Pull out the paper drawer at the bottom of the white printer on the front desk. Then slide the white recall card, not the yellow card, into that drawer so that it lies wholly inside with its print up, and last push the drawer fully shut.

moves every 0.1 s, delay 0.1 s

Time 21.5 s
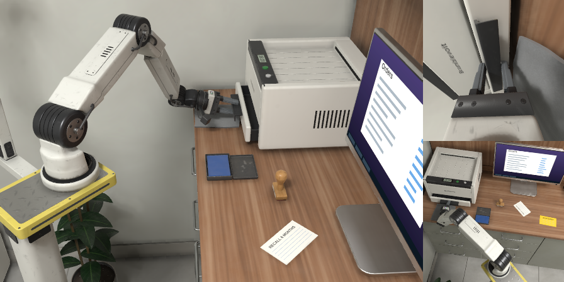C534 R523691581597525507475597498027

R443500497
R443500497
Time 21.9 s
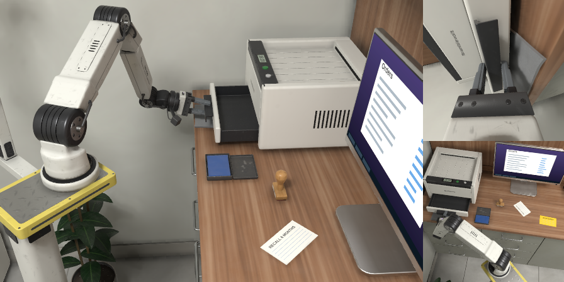C534 R500691579597525507475597498027

R453500497
R464500498
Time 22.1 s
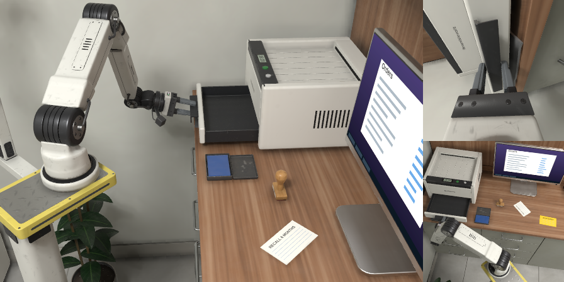C534 R488691578597525507475597498027

R477500499
R489500499
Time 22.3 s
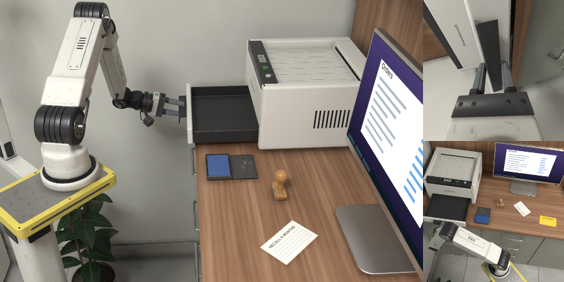C534 R480691578597525506475597498027

hold
R499500500
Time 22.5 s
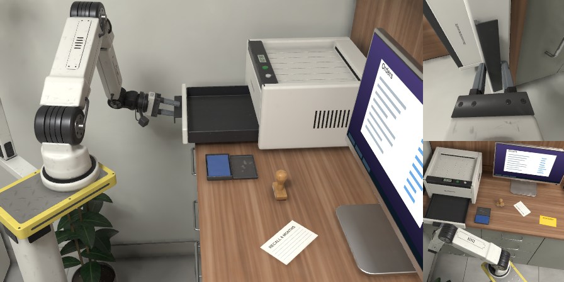C534 R477691578597525506475597498027

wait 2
R499500500500500501519
hold
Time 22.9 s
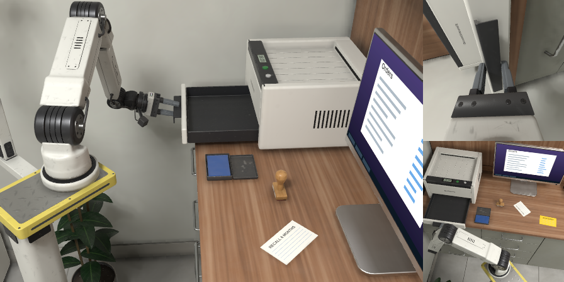C534 R477691578597525506475597498027

hold
hold
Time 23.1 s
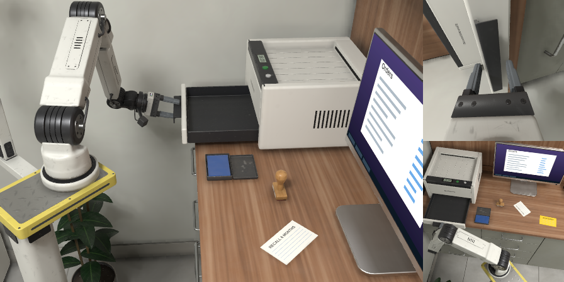C534 R477691578596526506474597498046

R498500500
R494499499
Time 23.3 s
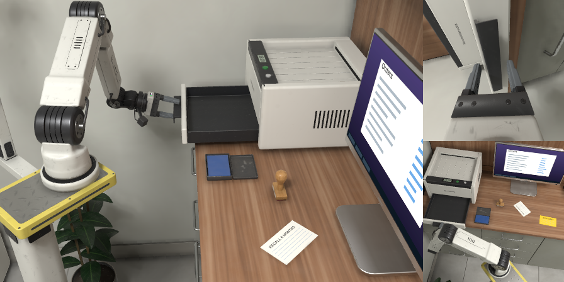C534 R477691578596526506474597498046

R487496497500501500500
R479491493500503501500
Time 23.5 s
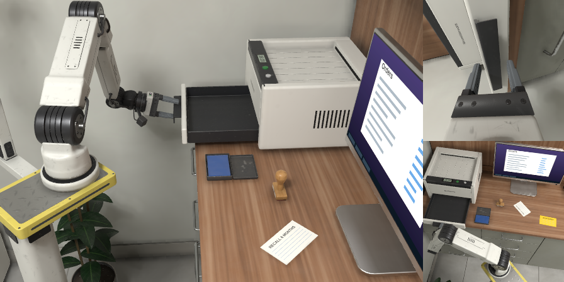C534 R476691578596526506474597498046

R478485484500506503500
R483479472500509504500
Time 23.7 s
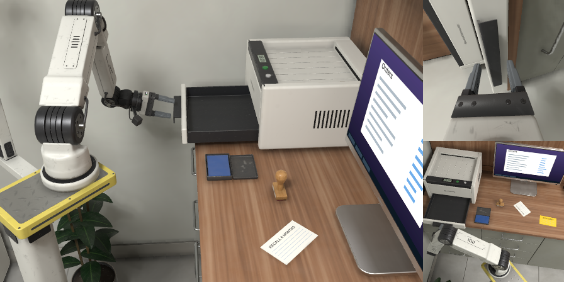C534 R472689576596526505474596499046

R494478462500511504500
R505482455500511504500
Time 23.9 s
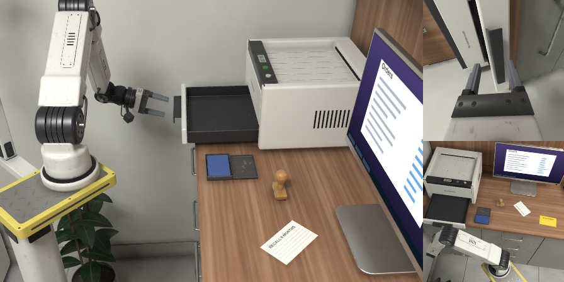C534 R468685571596529499471596501046

R514486452500510503500
R519489451500509503500
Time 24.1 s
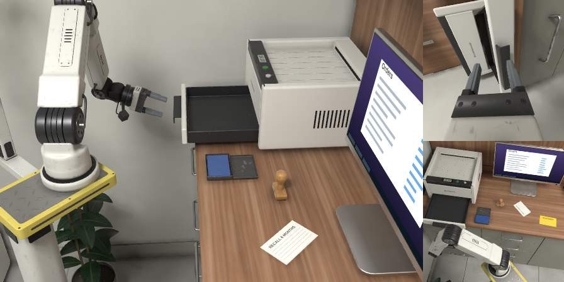C534 R469681562594532491468595503046

R523492451500508502500
R525494452500507502500
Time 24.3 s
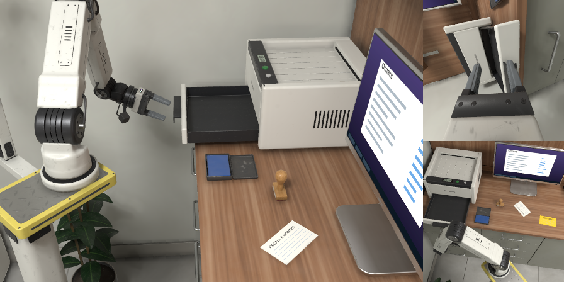C534 R473678551593534486466594505046

R526495453500507501500
R527496454500506501500
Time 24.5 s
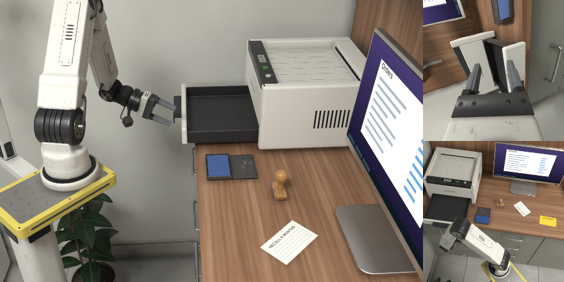C534 R478677541591536481465593507046

R528497455500506501500
R529498455500506501500
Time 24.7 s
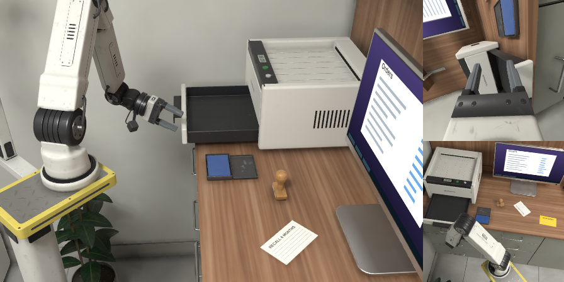C534 R484676532590536477465593508046

R530499455500506501500
R530500455500506501500
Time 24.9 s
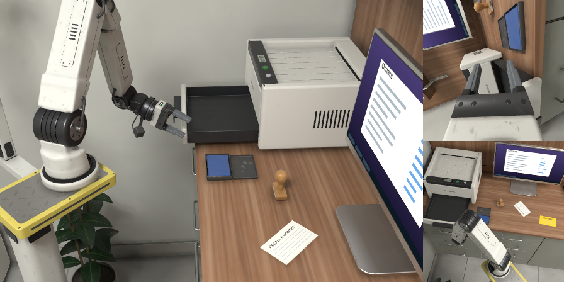C534 R490676522589537473464593510046

R530500456500506501500
R531501456500506500500
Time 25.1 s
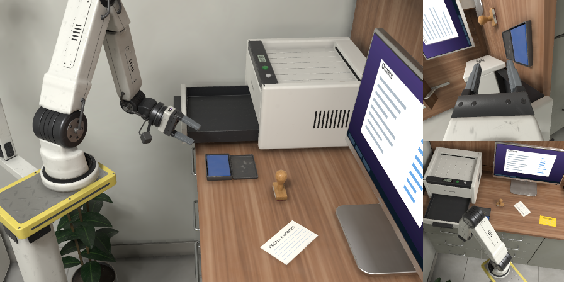C534 R496676513587538469464593512046

R531501457500506500500
R531502457500505500500
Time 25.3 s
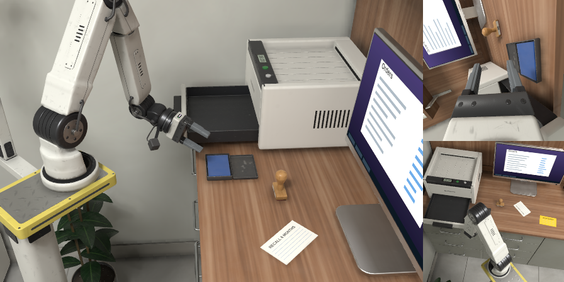C534 R503676504586538466464592513046

R532502458500505500500
R532503458500506501500
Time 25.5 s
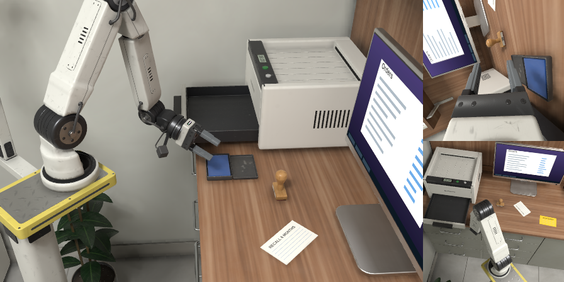C534 R510676495584538462465592515046

R533504458500506501500
R533504458500506500500
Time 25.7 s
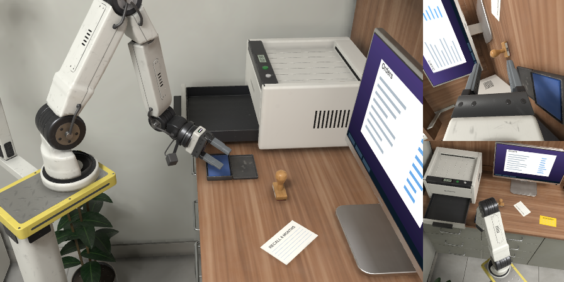C534 R516677486582539459465592516046

R533505459500506500500
R534506459500506500500
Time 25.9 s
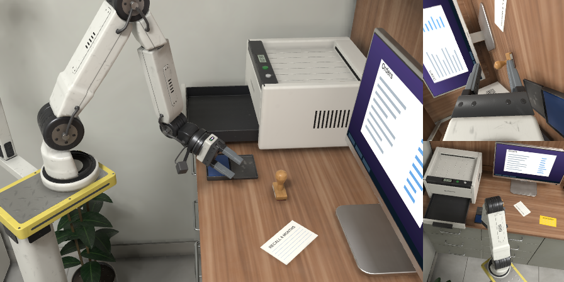C534 R524678477581539455465592518046

R535507460500506500500
R535508460501507500500
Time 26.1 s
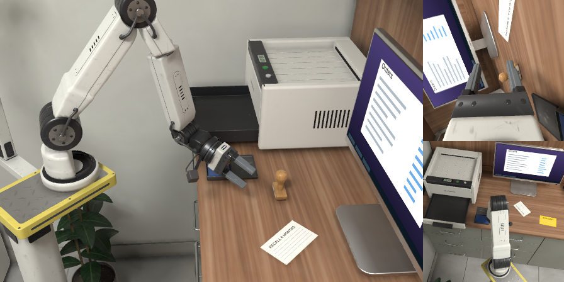C534 R531679468578539452466592519046

R535509461501508500500
R535511463500508500500
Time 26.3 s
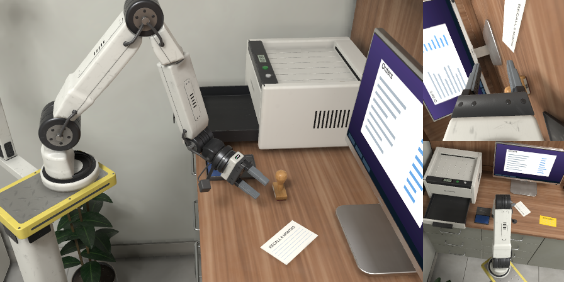C534 R538681460576539448467592522046

R534514466500509501500
R533516470501510500500
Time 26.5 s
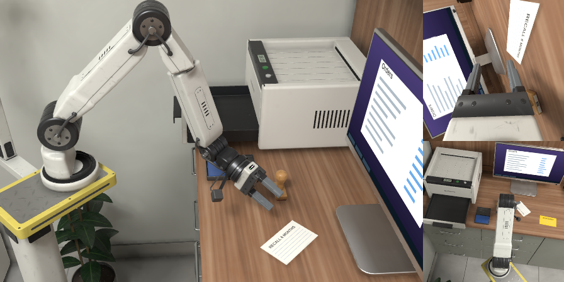C534 R546683452573540444468592524046

R528516478501510500500
R519514486501508500500
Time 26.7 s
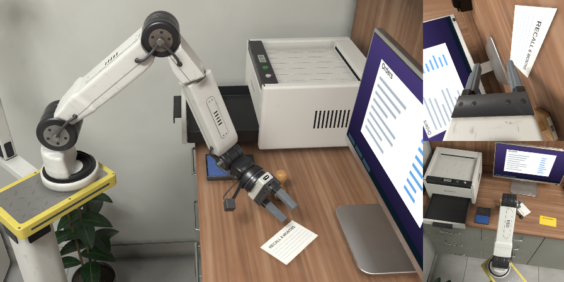C534 R553686445568540439470592526046

R510509494500505500500
R504504498500502500500
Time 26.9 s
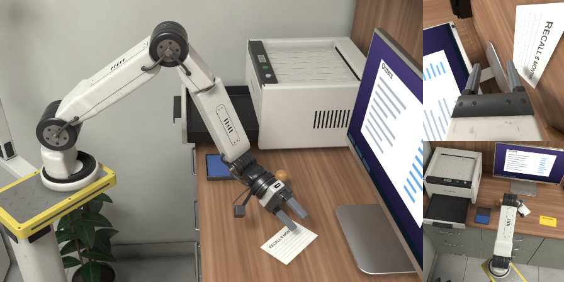C534 R557689442564541435471591529046

hold
hold
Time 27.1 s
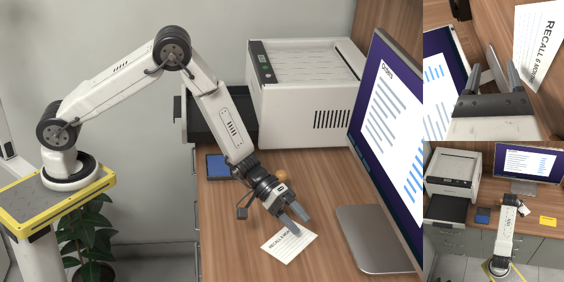C534 R558690441563540434472591529046

R500503500
R500507500
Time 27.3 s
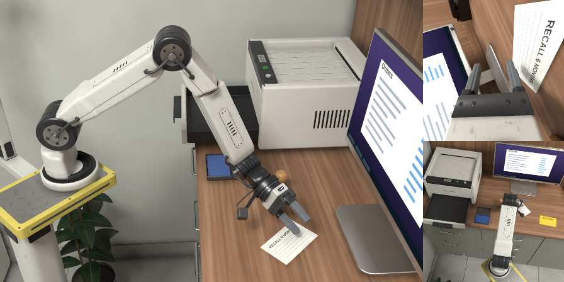C534 R558690441563541434472591529046

R500512500
R500514500
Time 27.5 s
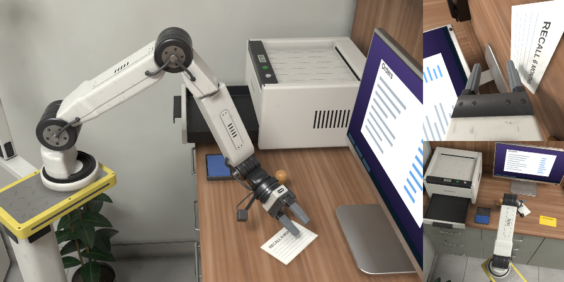C534 R558692441563541434472591529046

R500512500
R499509500
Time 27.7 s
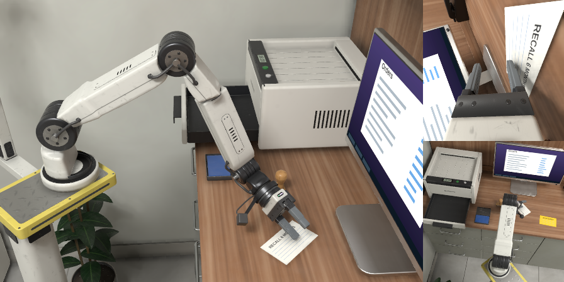C534 R558695441563541434472591529046

R493505503
R485504507
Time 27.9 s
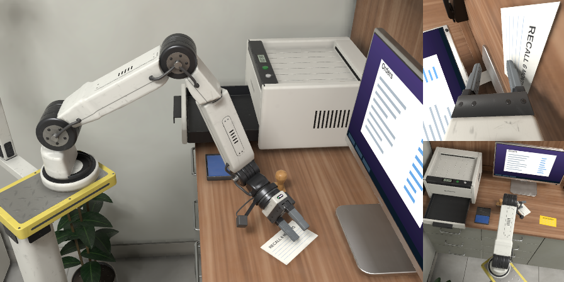C534 R558696441564540434473592529046

R475504513
R468504516
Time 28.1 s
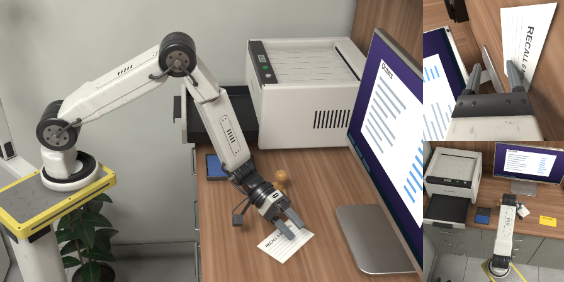C534 R555696443564539434473592529046

R463504518
R461504518
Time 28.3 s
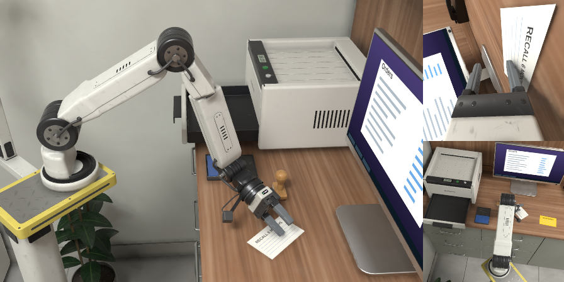C534 R548696446564539434474592529045

R461504518
R461504518
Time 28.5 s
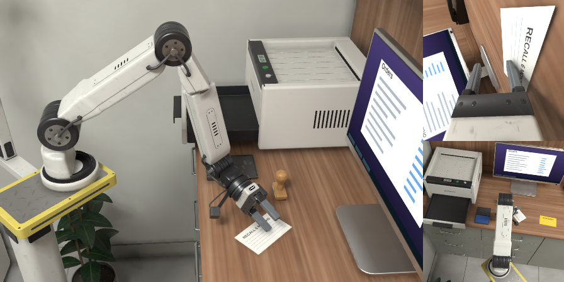C534 R541696450564539434473592529045

R461504518
R462504518
